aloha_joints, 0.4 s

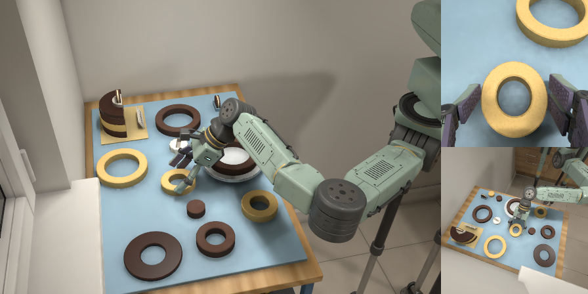R joints -39 99 89 118 -61 -77 102, 779 -169 47, 62 -8 -78, -12 -99 0, 82. Torso joints 617. Base. Camera 876 737 943, -17 -73 -66, -97 23 0
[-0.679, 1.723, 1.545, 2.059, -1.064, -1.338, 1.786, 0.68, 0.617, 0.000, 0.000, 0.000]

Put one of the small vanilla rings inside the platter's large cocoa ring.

[-0.684, 1.744, 1.516, 2.060, -1.098, -1.348, 1.799, 0.65, 0.618, 0.000, 0.000, 0.000]
